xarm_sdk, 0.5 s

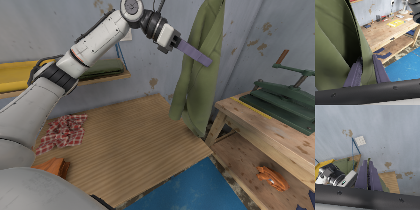R 600 81 1453, 41 86 -31, 72 -51 -48, 3. L 549 55 1289, 30 -83 -47, -94 -34 0, 29. Base. Head 26 37. Camera 148 38 1383, 72 35 -61, 44 -90 0
right.set_servo_cartesian([600.5, 81.2, 1453.2, -123.0, -55.5, 2.6])
right.set_gripper_position(23)
left.set_servo_cartesian([548.6, 55.1, 1289.2, 179.6, -62.2, -69.9])
left.set_gripper_position(190)
base.move(0.0, 0.0, 0.0)
head.move(25.9, 37.3)

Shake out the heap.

right.set_servo_cartesian([600.0, 81.1, 1453.9, -122.8, -55.5, 2.4])
right.set_gripper_position(22)
left.set_servo_cartesian([550.2, 64.1, 1259.9, 179.5, -62.2, -62.4])
